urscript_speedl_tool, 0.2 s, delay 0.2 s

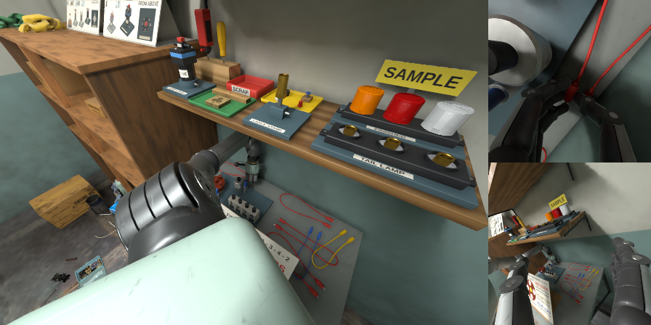R 417 236 -106, 3 7 100, 94 34 -5, 126, tips 0 -75 145, 23 74 147, 0 74 147, -23 74 147. L 41 751 665, -2 100 7, 15 -6 99, 11, tips 0 14 144, 23 -7 146, 0 -15 147, -23 -7 145. Base. Head 61 43. Camera 792, 0 68 73, 100 0 0

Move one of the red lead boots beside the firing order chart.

speedl(in_tool([0.000, 0.001, 0.002, 0.00, 0.00, 0.00]), a=5) # right
rq_move(0) # right
set_thumb([0.000, 0.000, 0.000]) # right
set_index([0.000, 0.000, 0.000]) # right
set_middle([0.000, 0.000, 0.000]) # right
set_ring([0.000, 0.000, 0.000]) # right
speedl(in_tool([0.000, 0.000, 0.000, 0.00, 0.00, 0.00]), a=5) # left
rq_move(255) # left
set_thumb([0.000, 0.000, 0.000]) # left
set_index([0.000, 0.000, 0.000]) # left
set_middle([0.000, 0.000, 0.000]) # left
set_ring([0.000, 0.000, 0.000]) # left
set_base([0.000, 0.000, 0.00])
set_head([0.00, 0.00])
